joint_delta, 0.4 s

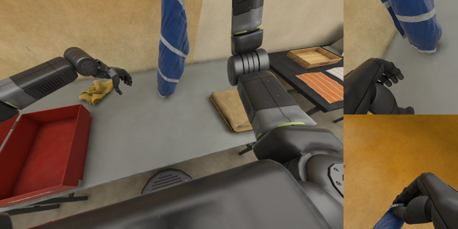R joints 85 19 -17 79 50 -52 -11, 653 -153 654, 84 36 -42, 30 34 89, 0, tips 15 39 125, 22 51 126, 4 51 127, -12 47 122, -28 49 109. L joints 87 38 -87 90 77 -54 16, 565 104 182, 0 0 -100, -78 63 0, 58, tips 15 -10 124, 21 -83 125, 4 -83 125, -13 -83 122, -27 -86 109. Torso joints 316. Base. Head -14 54. Camera 76 -18 596, 54 -14 -83, -25 -97 1

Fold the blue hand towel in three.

R504476478557320452641500t507543475i496474487m502485491r500501500l500501500 L500500500500500500500499i500499500m500499500r500500500l500500500 B500500500
